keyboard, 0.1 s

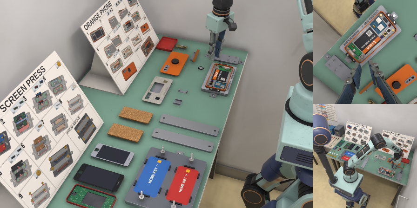R 252 855 1333, -1 100 2, -74 0 -67, 24. Base. Camera 933, 1 64 76, 100 -2 0

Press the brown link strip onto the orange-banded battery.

> a13 r2 w12 e9
